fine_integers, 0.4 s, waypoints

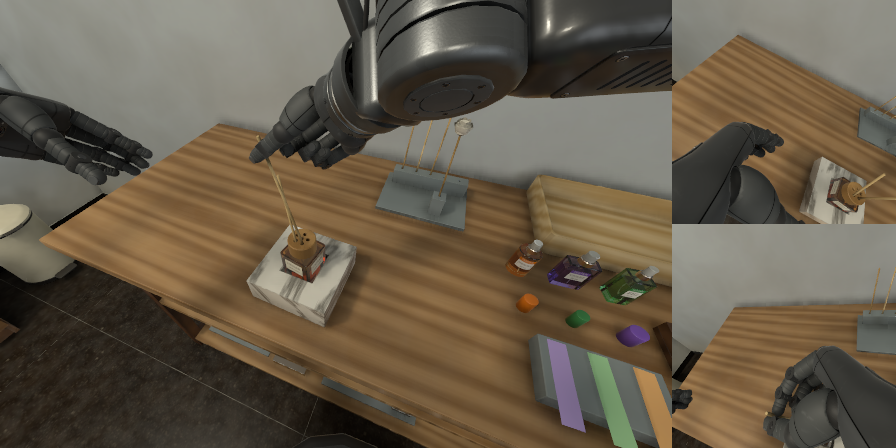R 450 47 291, 13 77 -63, 90 -36 -25, 0, tips 18 26 125, 20 38 113, 5 34 93, -10 40 66, -21 40 59. L 467 238 269, -13 -75 -64, -92 -15 36, 96, tips 15 12 123, 21 -106 124, 4 -106 125, -13 -107 122, -28 -104 102. Base. Head -4 36. Camera 167 -5 457, 69 -6 -72, -8 -100 1
45027,4721,29132,-20314,-12081,-7245,0,1819,2626,12500,1978,3821,11345,521,3399,9337,-978,4039,6620,-2106,3962,5916,46696,23785,26907,18786,-13557,4775,9600,1503,1197,12309,2112,-10566,12424,395,-10619,12530,-1256,-10691,12154,-2816,-10439,10221,0,0,0,-767,6319

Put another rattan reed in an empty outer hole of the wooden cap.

45088,4339,26220,-20313,-12085,-7244,0,1820,3080,12425,1889,3574,11175,520,3389,9384,-982,4034,6601,-2082,3958,5910,46687,23786,26911,18790,-13558,4772,9600,1502,1195,12310,2112,-10562,12425,395,-10616,12531,-1257,-10692,12153,-2816,-10437,10222,-1,0,0,-768,6317
